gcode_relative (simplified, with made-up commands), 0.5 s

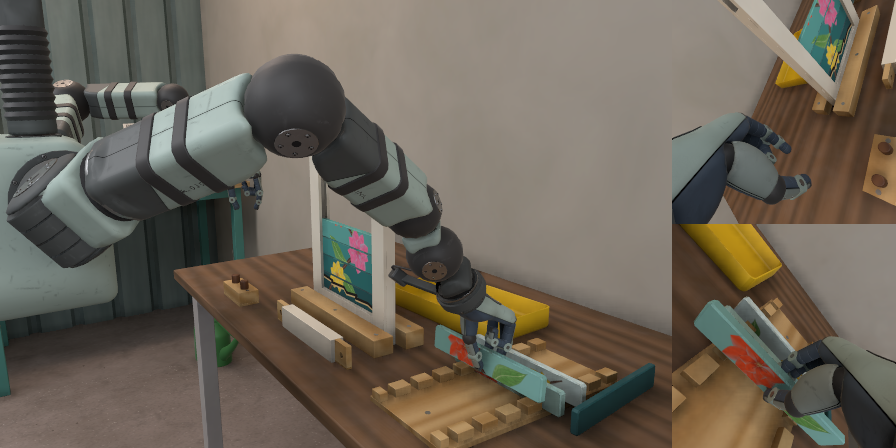R 566 -345 57, 2 1 -100, 100 -2 2, 6, tips 12 30 105, 20 47 106, 5 48 106, -9 36 47. L 463 293 198, -1 0 -100, -87 50 1, 18, tips 13 -18 104, 13 -61 105, 5 -36 62, -8 -34 55. Base. Camera 21 -910 422, 47 86 -21, 87 -49 -3

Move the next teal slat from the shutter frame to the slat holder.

T1 G91 G1 X-0.1 Y0.0 Z-25.2 A-0.9 B-1.1 C-1.5 S0.0
T2 G91 G1 X0.0 Y0.0 Z0.0 A0.0 B0.0 C0.0 S18.4
